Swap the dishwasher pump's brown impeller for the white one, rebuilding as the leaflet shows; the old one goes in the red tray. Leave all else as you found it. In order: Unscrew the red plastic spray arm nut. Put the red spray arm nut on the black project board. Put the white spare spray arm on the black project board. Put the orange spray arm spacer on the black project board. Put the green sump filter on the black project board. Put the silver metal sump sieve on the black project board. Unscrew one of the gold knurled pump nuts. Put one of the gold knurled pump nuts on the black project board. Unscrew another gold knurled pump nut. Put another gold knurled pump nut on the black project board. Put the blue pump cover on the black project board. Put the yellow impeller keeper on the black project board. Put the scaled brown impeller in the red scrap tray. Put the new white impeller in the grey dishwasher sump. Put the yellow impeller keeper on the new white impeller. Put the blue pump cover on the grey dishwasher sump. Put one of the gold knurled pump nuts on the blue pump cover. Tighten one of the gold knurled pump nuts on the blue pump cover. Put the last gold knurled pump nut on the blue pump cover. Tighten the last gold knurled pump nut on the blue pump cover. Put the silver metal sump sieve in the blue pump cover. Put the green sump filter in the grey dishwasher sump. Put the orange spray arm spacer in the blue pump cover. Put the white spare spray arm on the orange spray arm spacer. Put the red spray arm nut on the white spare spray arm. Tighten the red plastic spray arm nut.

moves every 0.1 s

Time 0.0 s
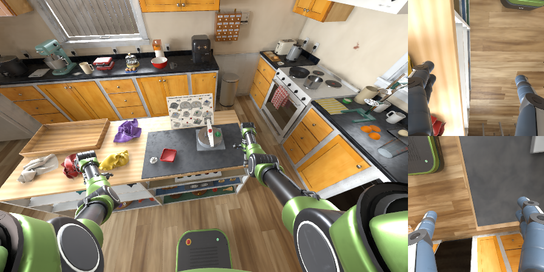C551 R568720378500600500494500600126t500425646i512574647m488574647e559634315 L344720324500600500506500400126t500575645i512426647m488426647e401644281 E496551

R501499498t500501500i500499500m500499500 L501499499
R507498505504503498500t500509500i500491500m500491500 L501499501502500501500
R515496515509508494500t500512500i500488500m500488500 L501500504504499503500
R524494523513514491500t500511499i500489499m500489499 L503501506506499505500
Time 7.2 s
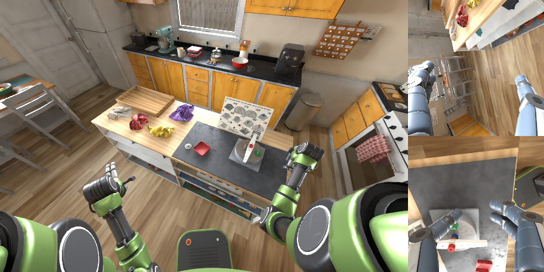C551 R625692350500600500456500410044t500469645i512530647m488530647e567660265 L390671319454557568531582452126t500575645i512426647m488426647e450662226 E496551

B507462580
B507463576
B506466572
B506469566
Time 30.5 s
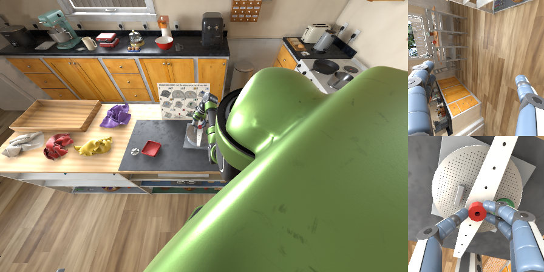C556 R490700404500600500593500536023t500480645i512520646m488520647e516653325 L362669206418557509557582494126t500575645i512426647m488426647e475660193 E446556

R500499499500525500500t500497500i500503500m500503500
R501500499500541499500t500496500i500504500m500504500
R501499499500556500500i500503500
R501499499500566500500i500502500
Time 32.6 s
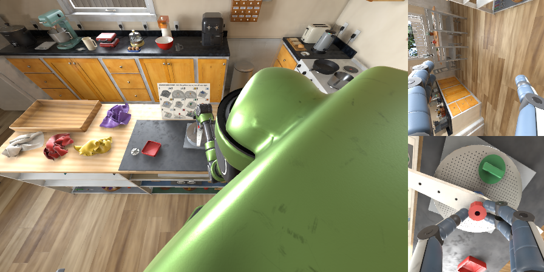C556 R491700405500600500545500411023t500480646i512520647m488519647e516660306 L362669206418557509557582494126t500575645i512426647m488426647e475660193 E446556

R500499499500474500500
R500499498500457500500i500493498
R500499498500443500500
R500499498500432501500
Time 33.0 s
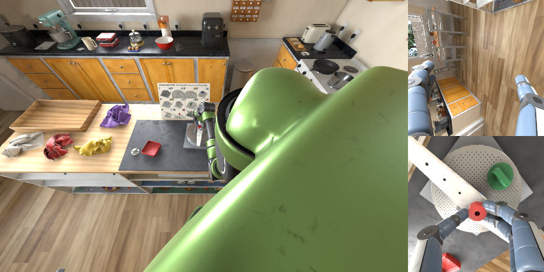C556 R490700404501600500578499437021t500481645i512519646m488518646e517659309 L362669206418557509557582494126t500575645i512426647m488426647e475660193 E446556

R500499498500428501500
R501499498500426501500
R501499498499430501500
R500499498499449501500
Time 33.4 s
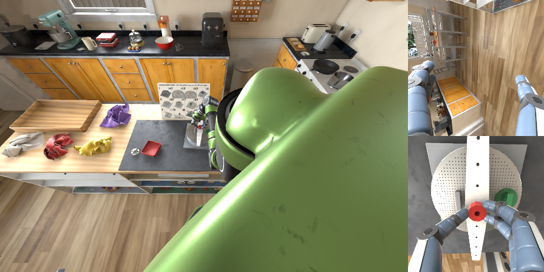C556 R490700404501600501599499514021t500481645i512519646m488518646e517655321 L362669206418557509557582494126t500575645i512426647m488426647e475660193 E446556

R500499499499471501500
hold
hold
hold
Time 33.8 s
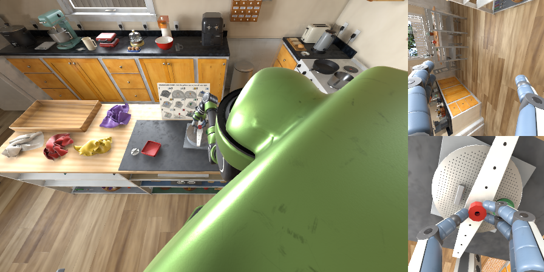C556 R490700404500600500592500538021t500481645i512519646m488518646e516653325 L362669206418557509557582494126t500575645i512426647m488426647e475660193 E446556

hold
R500499499500502500500t500505499i500496499m500496499
R500499499500506500500t500499500i500499500m500499500
R500499499500518500500t500498500i500502500m500501500
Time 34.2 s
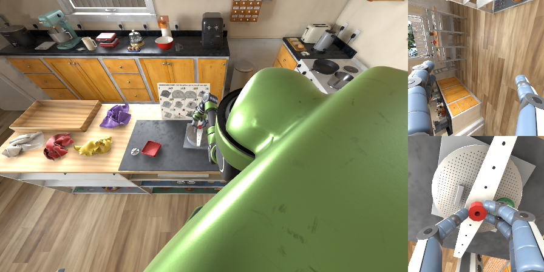C556 R490700404500600500593500536022t500480645i512520646m488519647e516653325 L362669206418557509557582494126t500575645i512426647m488426647e475660193 E446556

R500499500500533500500t500497500i500503500m500503500
R501499499500549500500t500497500i500504500m500504500
R501499499500562500500t500497500
R501499499500569500500
